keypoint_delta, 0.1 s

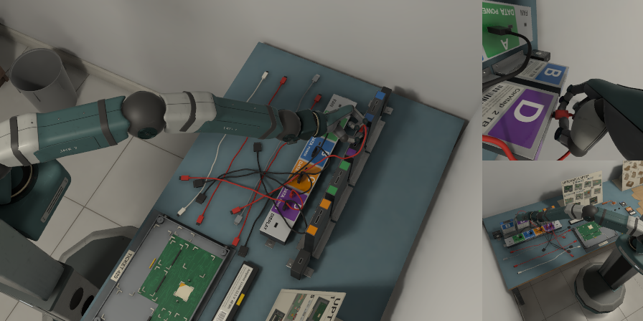R 228 1268 692, 75 54 -38, 51 -11 86, 0, tips 14 40 104, 25 60 108, 7 45 63. Base. Camera 1431, -7 89 45, 100 7 0

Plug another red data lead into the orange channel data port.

R499505499499500500499501500t505511495i496486492m500500500 B500500500
